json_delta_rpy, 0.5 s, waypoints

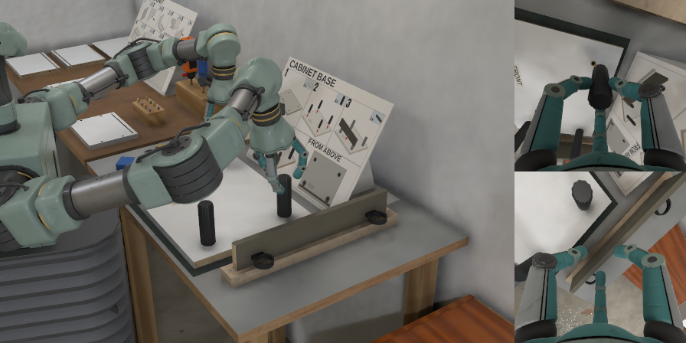R 577 -110 175, 22 9 -97, 56 -83 5, 46, tips 0 -31 147, 27 15 147, -27 16 147. L 523 273 123, 1 0 -100, 46 89 0, 27, tips 0 22 146, 19 -11 146, -18 -10 145. Base. Camera 286 -1339 858, 17 87 -47, 98 -20 -3

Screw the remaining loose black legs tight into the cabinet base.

{"right": {"position": {"x": 26.8, "y": 96.4, "z": -16.1}, "rotation": {"roll": -5.2, "pitch": 12.6, "yaw": -0.5}, "index": {"index_x": -0.2, "index_y": -0.6, "index_z": 0.3}, "middle": {"middle_x": 0.4, "middle_y": 0.0, "middle_z": 0.1}}, "left": {"position": {"x": -5.6, "y": -18.5, "z": -4.7}, "rotation": {"roll": -0.5, "pitch": 0.2, "yaw": 2.0}, "grip": 0.09, "thumb": {"thumb_x": 0.0, "thumb_y": -15.0, "thumb_z": -7.0}, "index": {"index_x": -18.0, "index_y": 14.0, "index_z": -11.0}, "middle": {"middle_x": 16.0, "middle_y": 9.0, "middle_z": -9.0}}, "base": {"forward": -0.1, "left": 0.0, "turn_left": 0.0}}
